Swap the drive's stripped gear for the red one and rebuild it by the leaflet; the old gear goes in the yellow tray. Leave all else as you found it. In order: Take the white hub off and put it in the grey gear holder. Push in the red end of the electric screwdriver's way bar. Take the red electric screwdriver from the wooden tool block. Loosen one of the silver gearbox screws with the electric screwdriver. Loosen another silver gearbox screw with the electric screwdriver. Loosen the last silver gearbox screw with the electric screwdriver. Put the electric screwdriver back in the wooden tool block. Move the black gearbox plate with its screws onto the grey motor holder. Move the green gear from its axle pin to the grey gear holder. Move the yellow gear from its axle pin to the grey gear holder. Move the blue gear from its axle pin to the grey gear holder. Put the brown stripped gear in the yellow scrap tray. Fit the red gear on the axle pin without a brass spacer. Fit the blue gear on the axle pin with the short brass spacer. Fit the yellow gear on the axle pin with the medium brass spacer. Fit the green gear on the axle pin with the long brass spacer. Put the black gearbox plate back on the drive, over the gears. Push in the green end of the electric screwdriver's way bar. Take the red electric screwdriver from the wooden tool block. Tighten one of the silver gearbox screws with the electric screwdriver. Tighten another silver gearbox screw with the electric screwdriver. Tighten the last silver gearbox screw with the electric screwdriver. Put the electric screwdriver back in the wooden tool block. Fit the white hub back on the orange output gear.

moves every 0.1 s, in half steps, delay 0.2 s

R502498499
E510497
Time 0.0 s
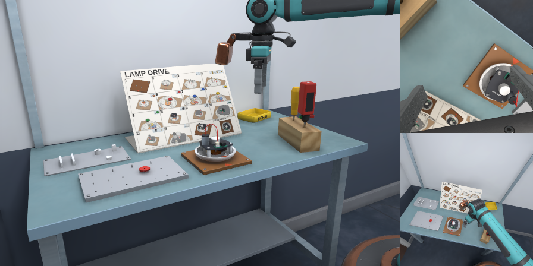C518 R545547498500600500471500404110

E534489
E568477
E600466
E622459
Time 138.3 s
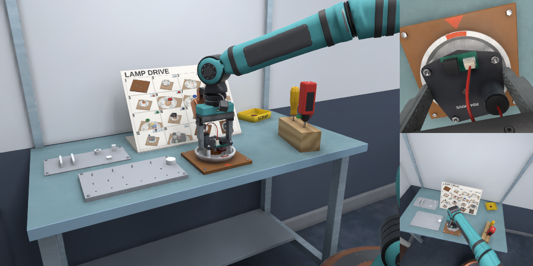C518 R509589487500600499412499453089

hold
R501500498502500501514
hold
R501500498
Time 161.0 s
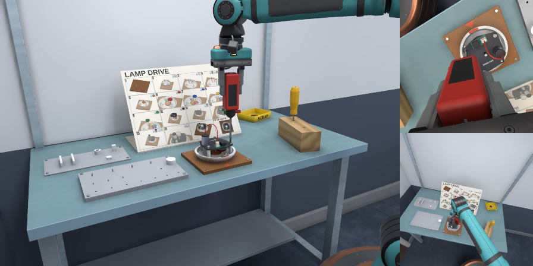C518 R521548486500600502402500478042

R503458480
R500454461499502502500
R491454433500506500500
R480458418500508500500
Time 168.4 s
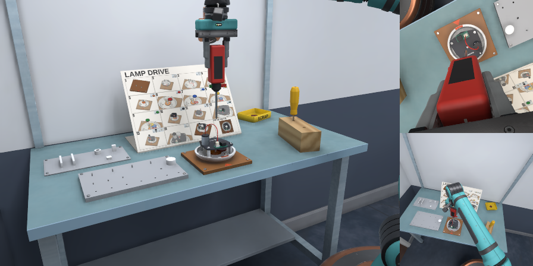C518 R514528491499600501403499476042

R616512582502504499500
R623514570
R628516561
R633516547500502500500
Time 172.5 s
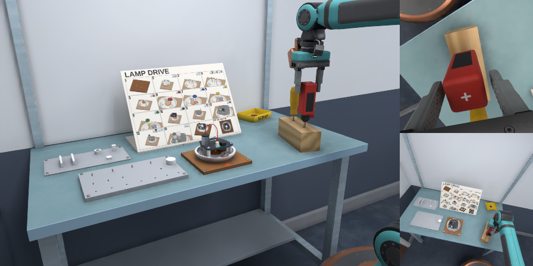C518 R587549514500600502402500483060

R437460477498512500500
R406478467498512502500
R384492460498512502500
R374502457498510502500
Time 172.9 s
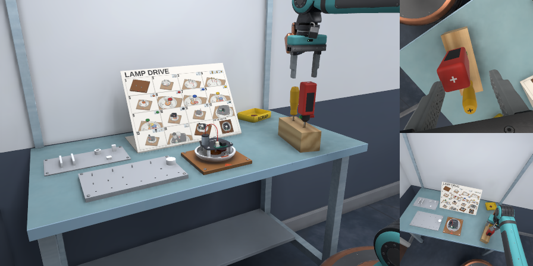C518 R578540511500600502401500488060

R372510455498510500500
R371514455500510502500
R371520454500508502500
R370524454500508502500
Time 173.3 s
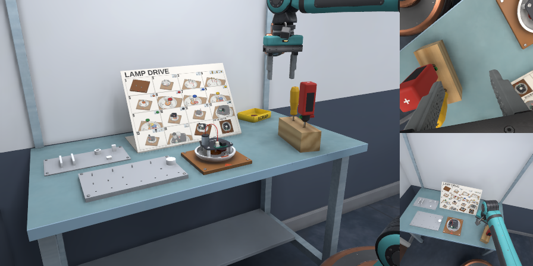C518 R557541504501600502400501494060

R370528456498508502500
R371530457498508502500
R373534457498508502500
R375538456498508502500
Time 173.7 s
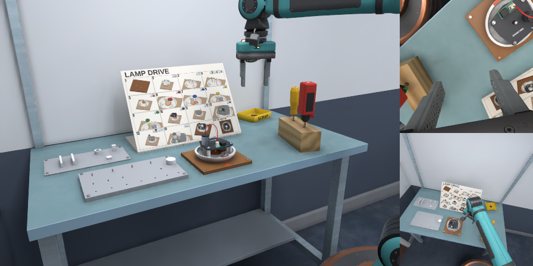C518 R535545497500600502400500499060

R374542456
R376546457498506502500
R377550456498508502500
R379556459500508502500
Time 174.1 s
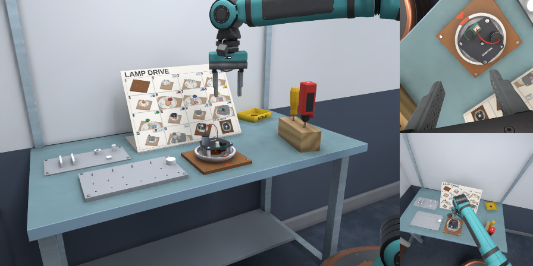C518 R514552490500600501400500503060

R384562458500508500500
R388570462500508500500
R393578462498510502500
R401588467498510502500
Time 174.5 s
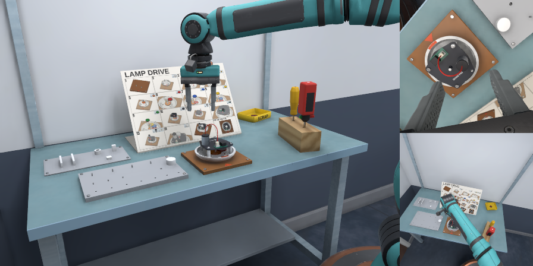C518 R494562483501600501400501507060

R415600471498510502500
R431606477498510502500
R454596483498508502500
R472574490500506502500
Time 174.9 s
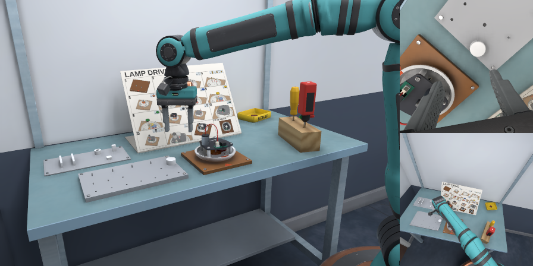C518 R479578478500600500401500513060

R487542494500504500500
hold
hold
hold
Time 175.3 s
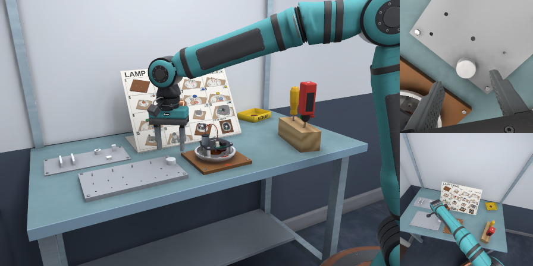C518 R475588477500600500401500516060

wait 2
R502522500500500502478
R502544500
R502554500
R500544500500500500500
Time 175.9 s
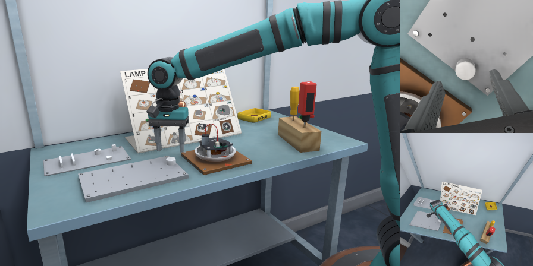C518 R475590477500600500401500516047

R502526500
hold
hold
hold
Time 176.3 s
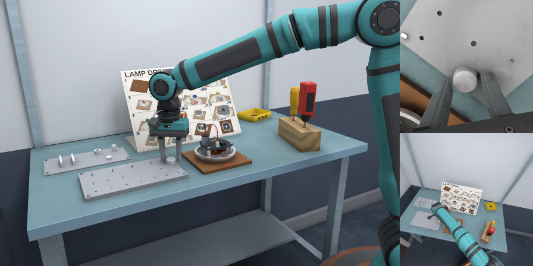C518 R475597477500600500401500516038

R500498500500500500462
hold
hold
R502498498
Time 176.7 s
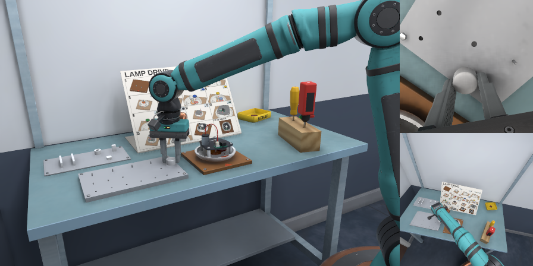C518 R475598477500600500401500516029

R502494498
R502478498
R502458500
R507432503500504500500
R513414506500508500500
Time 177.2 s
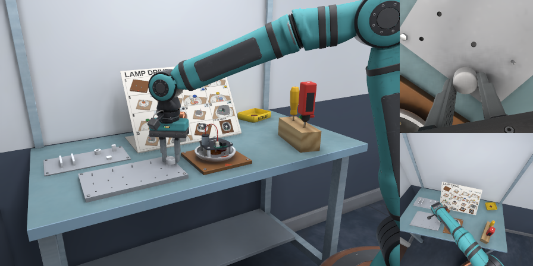C518 R475595477500600500401500516029

R528396511500512500500
R546386516500514500500
R568390525500516500500
R586400534500518500500
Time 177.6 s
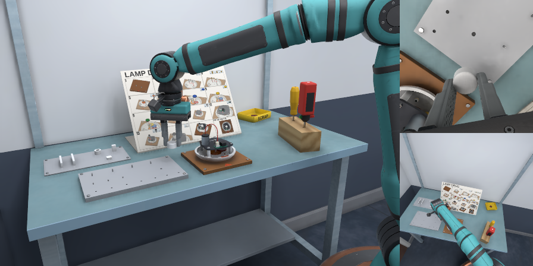C518 R478580478500600500402500522029

R603420542500520500500
R613440548500522500500
R617466547500524500500
R613490546501524497500
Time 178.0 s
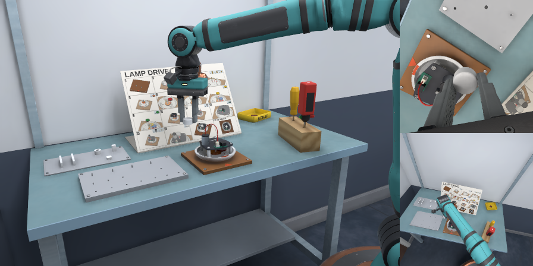C518 R494565485499600500405500533029

R588512535501522497500
R560530524501520497500
R530552512
R513572503
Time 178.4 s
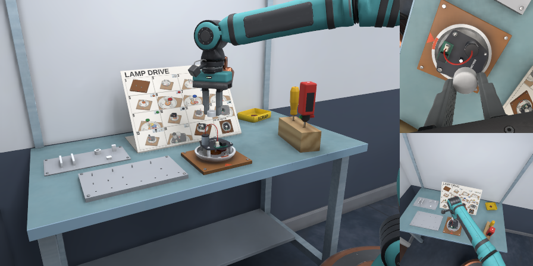C518 R510565491500600500411500545029

R500574491
R494566485
R494542485
hold
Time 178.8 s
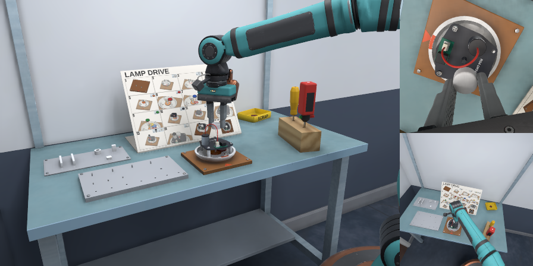C518 R511577491501600500412501547029

hold
hold
hold
R501504497
R500510496
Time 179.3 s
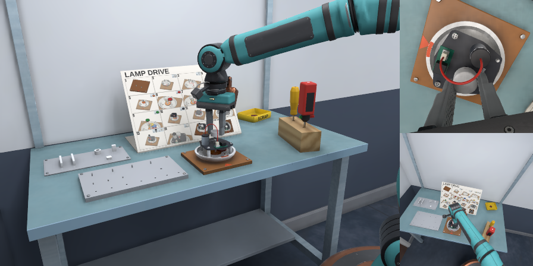C518 R510580490500600500412500547029

R500514496
R501514497
R501512497
R502510499
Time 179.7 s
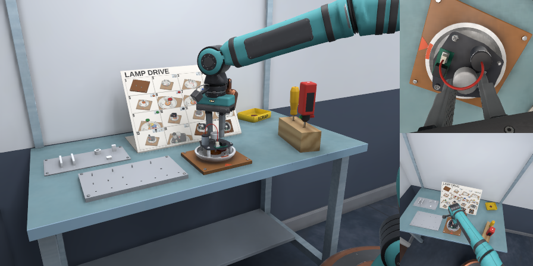C518 R510582490500600500412500547029

R502506499
hold
hold
hold
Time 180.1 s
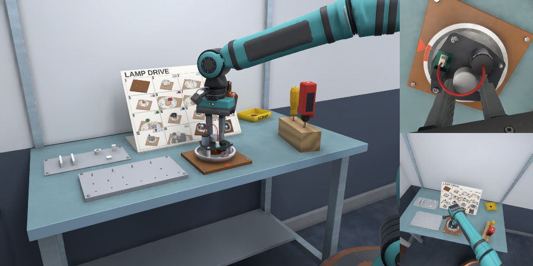C518 R510584490500600500412500547029

hold
R502506499
R502514499
R502520499
R502520499
R502518499
R502518499
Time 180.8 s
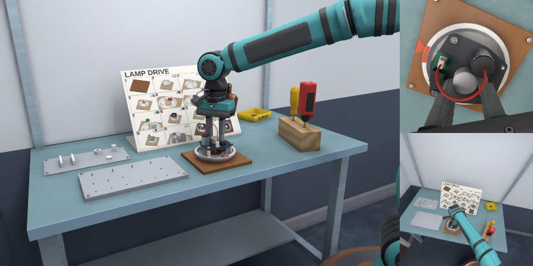C518 R510586489500600500412500547029

R502514499
R502508499
R502500499500500500500
R502494499
R502492499
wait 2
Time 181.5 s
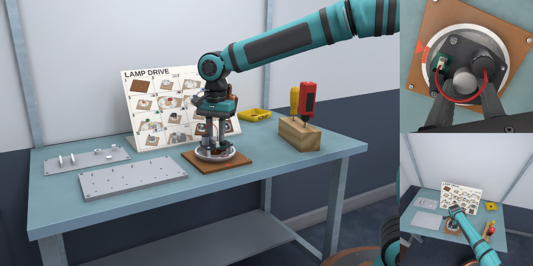C518 R510586489500600500412500547029

R502494499500500500510
R502494499500500500506
hold
hold
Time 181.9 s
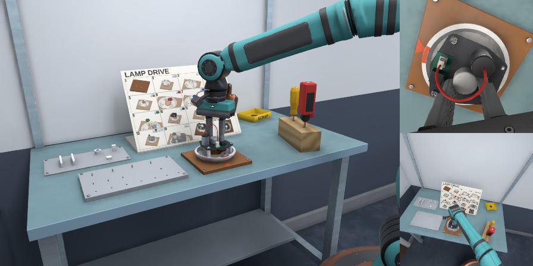C518 R510585490500600500412500547039

R502496499
R502484499
R502470499
R502472499
